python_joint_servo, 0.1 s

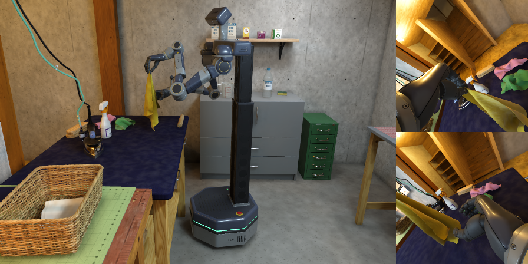R joints 107 26 -112 108 77 -33 26, 476 -113 1043, 25 92 -29, 96 -26 0, 43, tips 15 18 124, 21 76 126, 4 76 125, -13 76 122, -28 78 110. L joints 1 64 -41 110 2 -113 33, 515 41 1251, 41 11 -90, -91 11 -40, 0, tips 15 -40 126, 21 -51 126, 4 -50 126, -13 -47 122, -27 -49 109. Torso joints 680. Base. Camera 493 2037 1511, -14 -94 -32, -99 14 0
right.servo_j([1.861, 0.462, -1.948, 1.886, 1.338, -0.572, 0.452])
right.gripper.move(0.043)
right.move_thumb(0.015, 0.018, 0.124)
right.move_index(0.021, 0.076, 0.126)
right.move_middle(0.004, 0.076, 0.125)
right.move_ring(-0.013, 0.076, 0.122)
right.move_little(-0.028, 0.078, 0.110)
left.servo_j([0.015, 1.117, -0.716, 1.928, 0.027, -1.966, 0.569])
left.gripper.move(0.000)
left.move_thumb(0.015, -0.040, 0.126)
left.move_index(0.021, -0.051, 0.126)
left.move_middle(0.004, -0.050, 0.126)
left.move_ring(-0.013, -0.047, 0.122)
left.move_little(-0.027, -0.049, 0.109)
torso.move(0.680)
base.move(0.000, 0.000, 0.000)

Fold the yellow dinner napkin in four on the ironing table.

right.servo_j([1.865, 0.501, -2.075, 1.935, 1.056, -0.395, 0.762])
right.gripper.move(0.042)
right.move_index(0.021, 0.075, 0.126)
left.servo_j([-0.031, 1.131, -0.717, 1.873, -0.066, -2.000, 0.605])
left.move_thumb(0.017, -0.059, 0.119)
left.move_index(0.020, -0.039, 0.122)
left.move_middle(0.005, -0.046, 0.124)
